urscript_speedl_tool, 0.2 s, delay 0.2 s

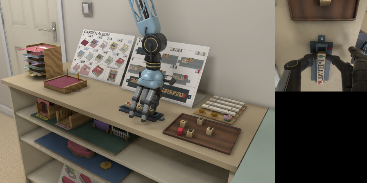R 64 464 985, -2 100 -2, -58 -3 -81, 24, tips 0 -24 176, 30 95 176, 0 24 178, -30 95 177. Camera 1302, 1 37 93, 100 -2 0

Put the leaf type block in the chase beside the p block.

speedl(in_tool([0.000, 0.000, -0.024, 0.00, 0.00, 0.00]), a=5)
rq_move(201)
set_thumb([0.000, 0.000, 0.000])
set_index([0.000, 0.041, -0.021])
set_middle([0.000, 0.000, 0.000])
set_ring([0.000, 0.041, -0.020])
